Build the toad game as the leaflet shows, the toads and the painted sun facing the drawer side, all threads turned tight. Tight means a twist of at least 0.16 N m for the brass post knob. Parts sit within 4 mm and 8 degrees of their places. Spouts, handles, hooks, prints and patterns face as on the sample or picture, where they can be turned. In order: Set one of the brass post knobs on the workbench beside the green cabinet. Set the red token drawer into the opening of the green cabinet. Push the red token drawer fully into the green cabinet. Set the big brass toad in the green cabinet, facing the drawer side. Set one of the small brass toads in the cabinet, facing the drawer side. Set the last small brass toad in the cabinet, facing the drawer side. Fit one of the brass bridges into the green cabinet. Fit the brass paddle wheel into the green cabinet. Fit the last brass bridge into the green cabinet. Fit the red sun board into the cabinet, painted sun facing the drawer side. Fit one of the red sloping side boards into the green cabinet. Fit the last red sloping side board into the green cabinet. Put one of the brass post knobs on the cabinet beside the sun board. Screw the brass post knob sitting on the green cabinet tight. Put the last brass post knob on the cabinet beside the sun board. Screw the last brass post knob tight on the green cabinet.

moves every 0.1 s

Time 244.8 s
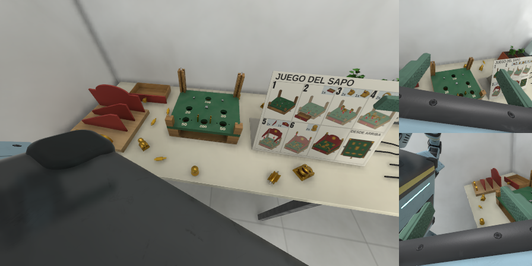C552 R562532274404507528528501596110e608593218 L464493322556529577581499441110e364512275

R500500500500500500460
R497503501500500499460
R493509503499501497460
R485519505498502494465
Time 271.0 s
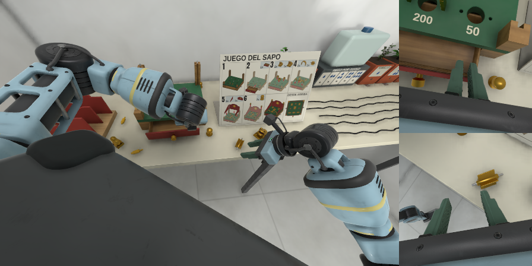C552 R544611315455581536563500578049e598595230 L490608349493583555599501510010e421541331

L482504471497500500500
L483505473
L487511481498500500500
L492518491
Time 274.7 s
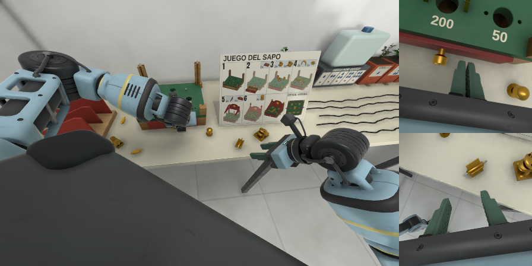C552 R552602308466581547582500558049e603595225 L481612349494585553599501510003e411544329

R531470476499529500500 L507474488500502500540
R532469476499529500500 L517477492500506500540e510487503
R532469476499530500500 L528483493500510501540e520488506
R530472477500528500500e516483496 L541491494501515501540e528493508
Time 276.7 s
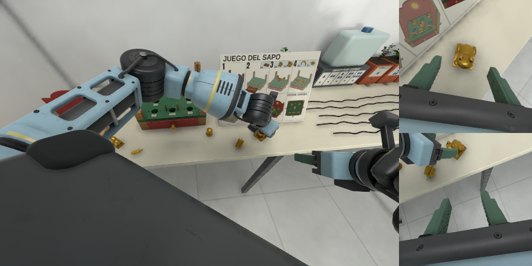C552 R573582292503582557600500494049e616582217 L565608339546581535559501420077e466543328

hold
hold
L501504502499500500500
L503509503
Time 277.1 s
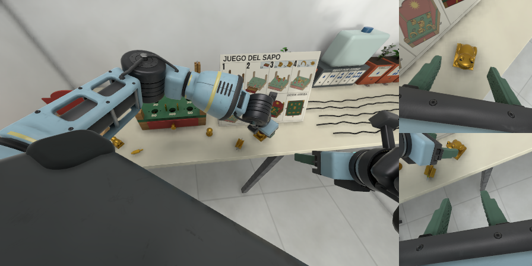C551 R573582292503582557600500494049e616582217 L566609340546582535560500420077e466544328

L507515504499500500500
L509518507499500500500
L511522508
L512522509
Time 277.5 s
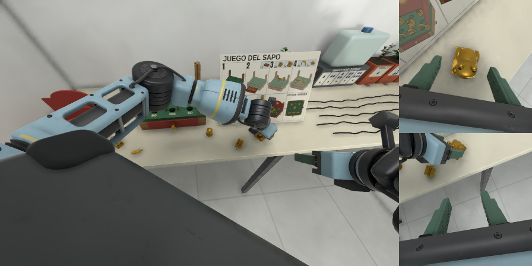C552 R573582292503582557600500494049e616582217 L570618343546582534559499420077e470549326

L512521507
L509516507
L506510505
L503506503
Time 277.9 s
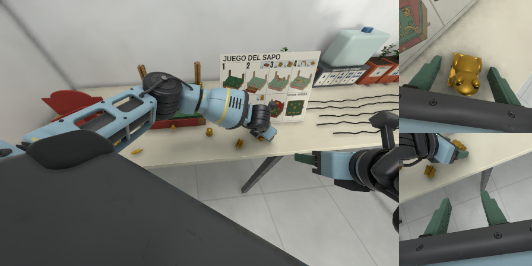C552 R573582292503582557600500494049e616582217 L573624345546582534559500420077e475554323

hold
hold
L500500500500500500460
L500500500500500500460
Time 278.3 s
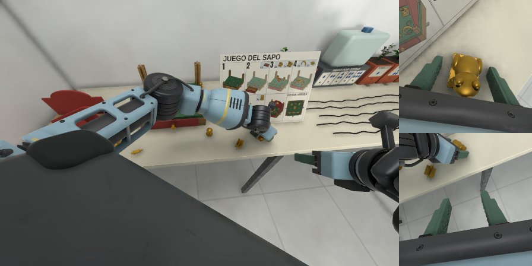C552 R573582292503582557600500494049e616582217 L574624345546582534559500420067e475555323

L500500500500500500460
L500500500500500500460
L500500500500500500460
L500500500500500500490
L500500500500500500490
L500500500500500500490
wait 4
L500496500
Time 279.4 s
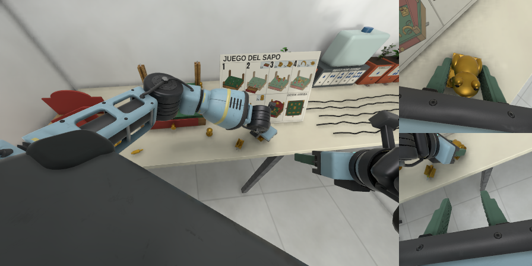C552 R573582292503582557600500494049e616582217 L574624345546582534559500420046e475555323

L500492500
L498484502
L494477503500498500500e493483506
L485472506500495500500e487480509
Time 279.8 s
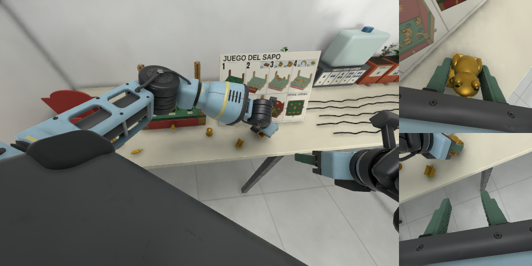C552 R573582292503582557600500494049e616582217 L571617346545582535561500421046e473551324

L476470510500493500500e479480511
R500499500 L467469516500490500500e471479512
L460470519500488500500e467480512
L458470519500487500500e466481510
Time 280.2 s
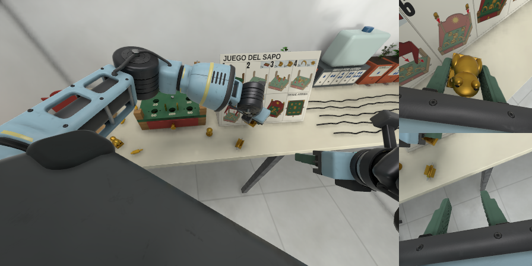C552 R573582292503582557600500494049e616582217 L557605353540582541573500431046e462542329

L458469520500487500500e465481508
L458469520500487500500e467482506
L457473519500487500500e467484504
L455476520500487500500e467484502
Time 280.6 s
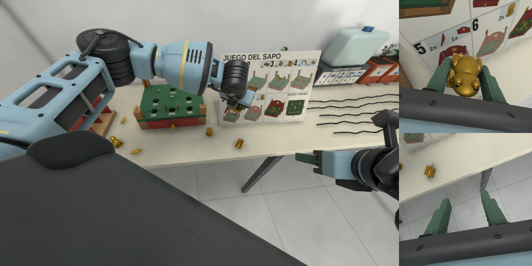C552 R573581292503582557600500494049e616582217 L541594360532582547583499444046e447534332

L453483521500487500500e466490501
L451491522500487500500e465495500
L450496522500487500500e466499499
L450498522500487500500e465499497
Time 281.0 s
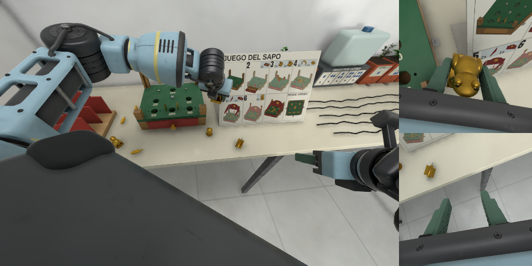C552 R573582292503582557600500494049e616582217 L517590371521582553593499464046e432532332

L450500522500487500500e467500496
L450501522500487500500e469501495
L450505521500487501500e469504494
L451503521501488500500e471503493
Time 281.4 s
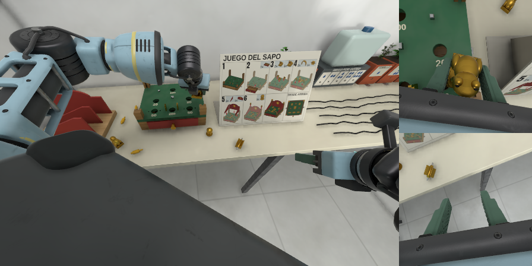C552 R573582292503582557600500494049e616582217 L495591381510582556598499483046e418533330

L451506521500488500500e474505493
L451506520500487500500e475504492
L451507520500487501500e478503492
L456508518500489501500
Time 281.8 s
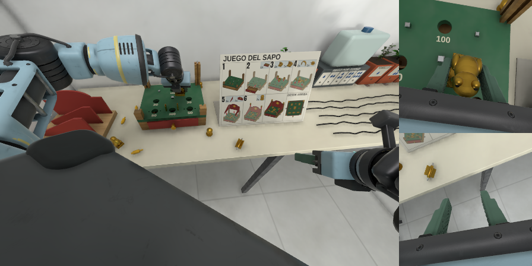C552 R573582292503582557600500494049e616582217 L474595390499582557600500501046e407535327

L463511515500490500500
L474513511501493500500
L485514506501496500500
L494511502
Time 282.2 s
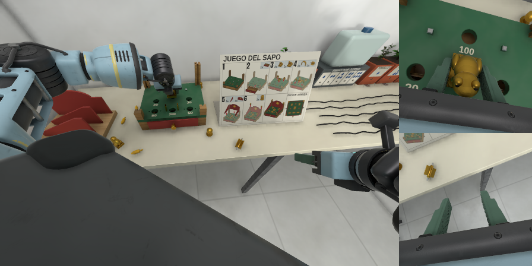C552 R573582292503582557600500494049e616582217 L465601394495582557599500510046e403539325

L499506500
L501502499
hold
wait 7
L501499498
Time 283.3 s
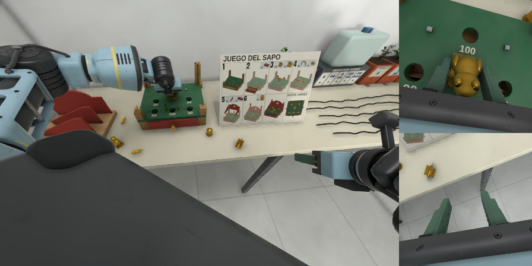C552 R573582292503582557600500494049e616582217 L464603394494582557599500510046e403539325

L501500498
L500502499
L500504500
L500504499
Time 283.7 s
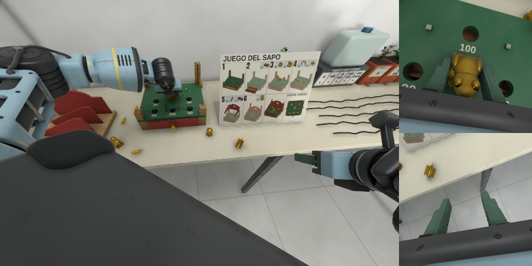C552 R573582292503582557600500494049e616582217 L465605394494582557599500510046e403540325

L500504499
L500504499
L500503499
hold
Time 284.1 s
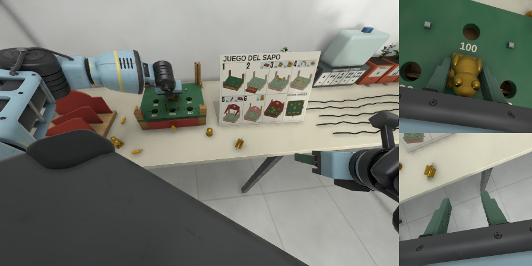C552 R573582292503582557600500494049e616582217 L465607394494582557599500510046e404541326

hold
L500499499
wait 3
L500500500500500500522
hold
hold
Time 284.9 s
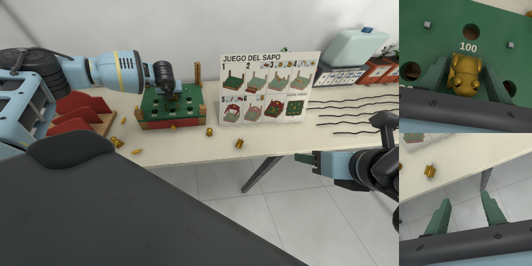C552 R573582292503582557600500494049e616582217 L465607394494582557599500510068e404541326

hold
L500499499
L500496498
L500490495
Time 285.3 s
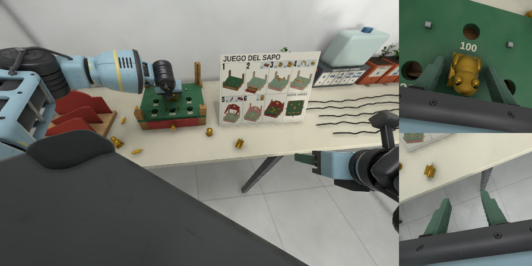C552 R573582292503582557600500494049e616582217 L465605394494582557599500510068e403541326

L501482492
L501476491499502500495
L501472491498506500500
L498473490497511500500
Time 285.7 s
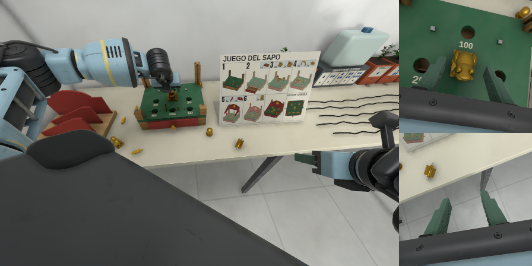C552 R573582292503582557600500494049e616582217 L465595390498583556600500504063e400538324

L494477488496518500500
L487485484495524500500
L481493479495527501500
L476498475495528501500
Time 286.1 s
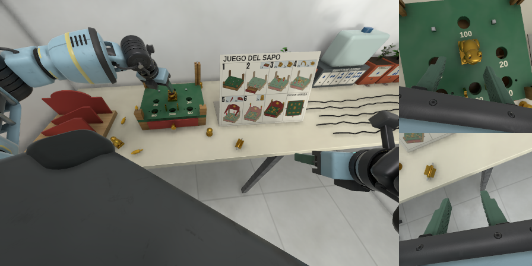C552 R573582292503582557600500494049e616582217 L459589382516587547595500468063e387537316

L474500473495529502500
L473500473495529503500
L473501472495529503500
L472501472496529503500
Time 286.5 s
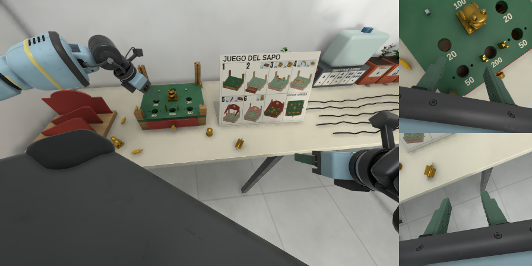C552 R573582292503582557600500494049e616582217 L448589371528590533577500436063e374540303

L472501472496529504500
L472502472497529505500
L471503472497529505500
L471505472498529505500
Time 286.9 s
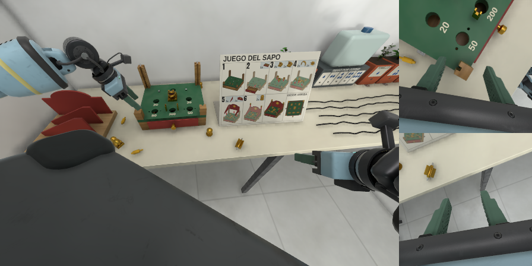C552 R573582292503582557600500494049e616582217 L436590359533593515543500410063e367542293

L471509473498528506500
Re500500500 L472513474499528506500e492508484
L472515475499529506500
L473516476500529505500
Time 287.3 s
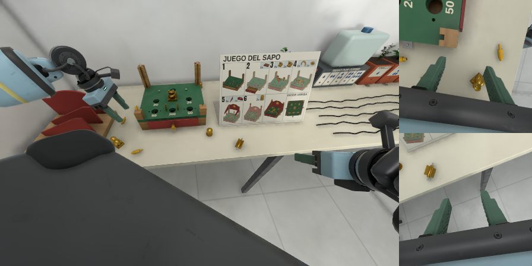C552 R573582292503582557600500494049e616582217 L422596346527596499496500400063e362545285

L472518476500529506500
L472517476501528506500
L474517478502526505500
L478518481501522504500e496505485
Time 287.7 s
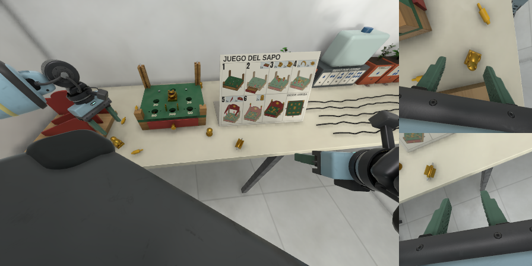C552 R573582292503582557600500494049e616582217 L411602337519598492461500408063e359546277

L486518486501516503500
L492516492501510502500
L497512496
L500507498500501500500
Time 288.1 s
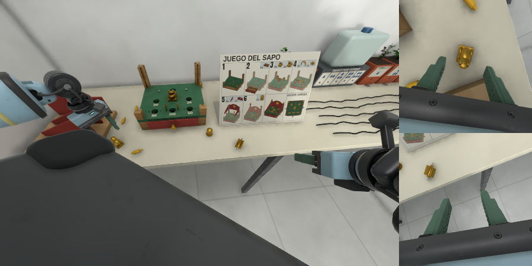C552 R573582292503582557600500494049e616582217 L407609333515598490446500416063e358547274

L501503500
hold
hold
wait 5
L500506500
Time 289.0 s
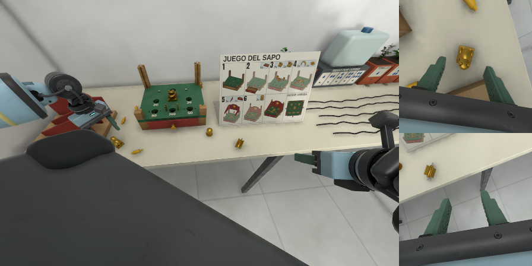C552 R573582292503582557600500494049e616582217 L407610333515598490446500416063e358547274

L500512500
L501521499500500501500
L502527499
L503527498e503502506
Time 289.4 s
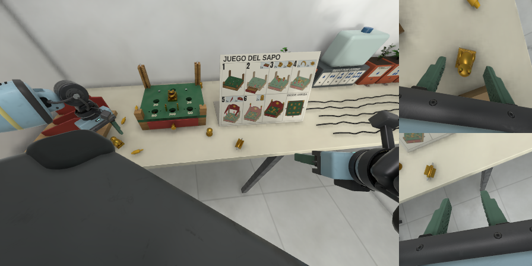C552 R573582292503582557600500494049e616582217 L408618333514599490446499416063e359546276

L503523498
L502516499
L501509499
L501504499
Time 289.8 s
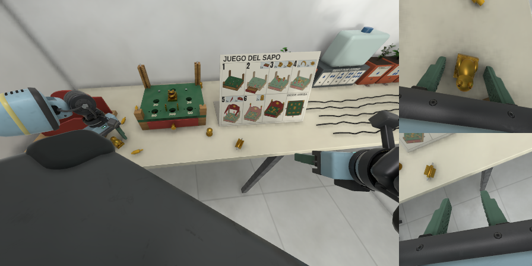C552 R573582292503582557600500494049e616582217 L409625332514599490446500416063e359547278

hold
hold
L500500500500500500460
L500500500500500500460
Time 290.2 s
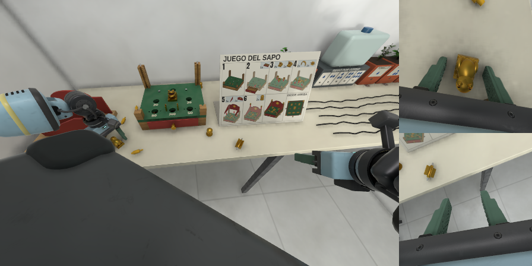C552 R573582292503582557600500494049e616582217 L409626332514599491446500416053e359547278

L500500500500500500460
L500500500500500500462
hold
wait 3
L500497500
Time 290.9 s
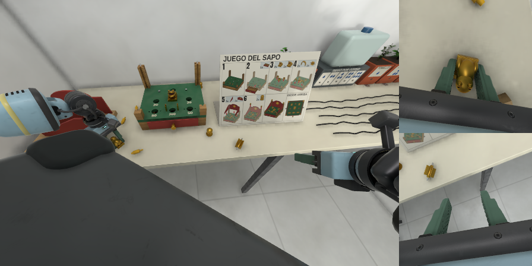C552 R573582292503582557600500494049e616582217 L409626332514599491446500416032e359547278

L500492500
L500485502500498500500
L501480506500495500500
L502476514500489500500
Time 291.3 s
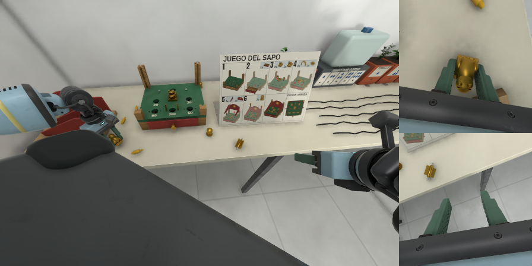C552 R573582292503582557600500494049e616582217 L409620333514599491449500414032e359546277

L502475523500482500500
L503475530500476500500
L503475534500472500500
L504475536500470500500
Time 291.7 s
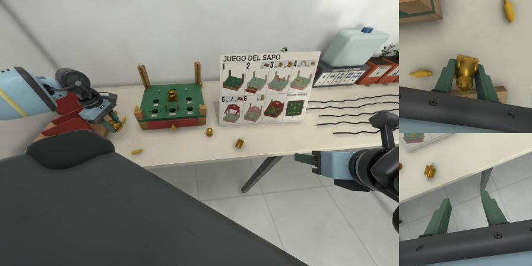C552 R573582292503582557600500494049e616582217 L410609345516599496480500402032e361545282

L504476537500470500500
L505477537501470500500
L506479537501470500500
L509484537500470500500
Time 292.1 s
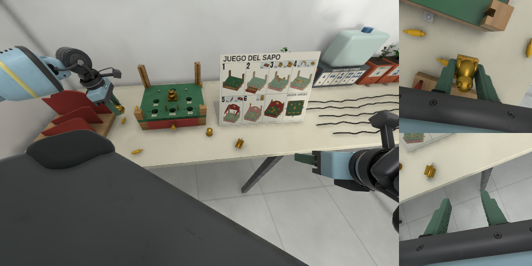C552 R573582292503582557600500494049e616582217 L412600361516599504525500403032e366543292

L513490538500470500500
L516496539501470500500
L518498540501470500500e524491531
L520499538500470500500e527489532
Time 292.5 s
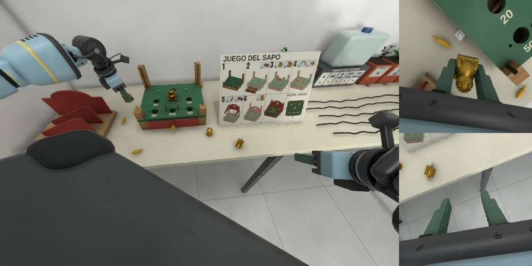C552 R573583292503582557600500494049e616583217 L419598378513599511565500424032e375540305

L523499537501469500500
L525500533501470501500
L528499531500470500500
L530499530500470500500
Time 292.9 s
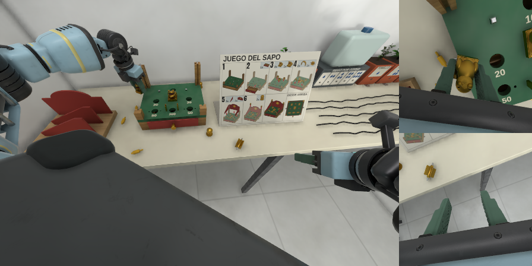C552 R573582292503582557600500494049e616582217 L430597393507599515592500461032e389537317

L530500528500470500500
L528502526501472500500
L524505522501476500500
L517509516500483500500
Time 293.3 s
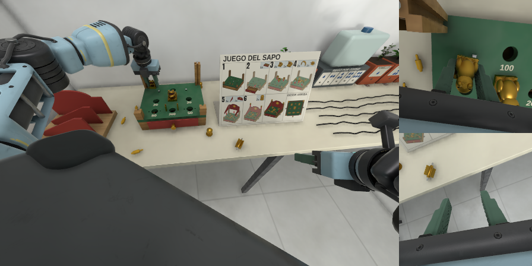C552 R573582292503582557600500494049e616582217 L442598404500599517600500501032e407536327

L511513510500490500500e521502507
L504512504
L501507501501499500500
hold
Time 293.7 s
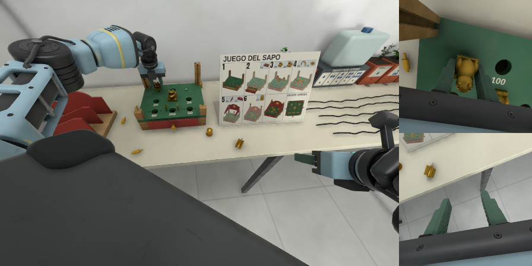C552 R573582292503582557600500494049e616582217 L445603407498599517599500510032e413538329

hold
hold
L500500500
L500502501
L500504501
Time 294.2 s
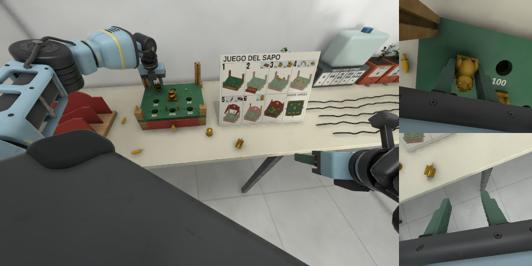C552 R573582292503582557600500494049e616582217 L445604407498598517599500510032e413538329

L500504500
L500504500
L500505500
L500505500
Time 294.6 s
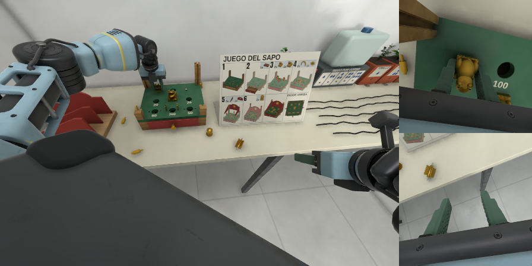C552 R573582292503582557600500494049e616582217 L445606408498598517599500510032e413539329

L500507499
L500508499
hold
L500500500
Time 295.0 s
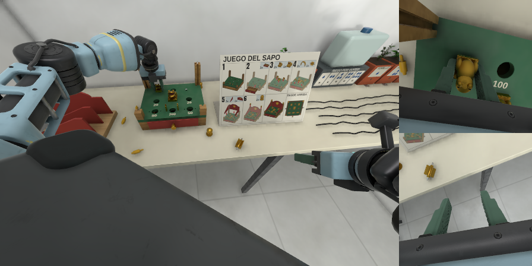C551 R573582292503582557600500494049e616583217 L445606408498598518599500510032e413539330

hold
hold
hold
hold
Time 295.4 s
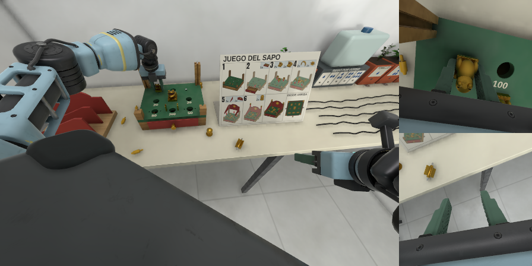C551 R573582292503582557600500494049e616582217 L445606408498598517599500510032e413539329

hold
L500501499
L500502499
L500503500
hold
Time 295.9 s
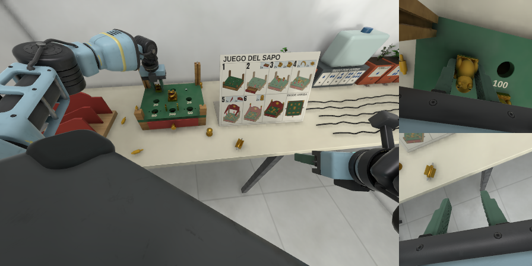C551 R573582292503582557600500494049e616583217 L445606408498598517599500510032e413539329

hold
L499504500
L500504501
hold
L500503500
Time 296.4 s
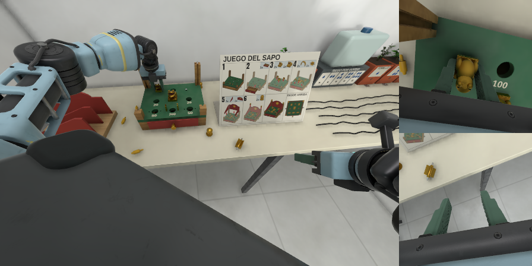C551 R573582292503582557600500494049e616583217 L445606408498598517599500510032e413539330

L500503499
L500504498
L499504499
L497503500
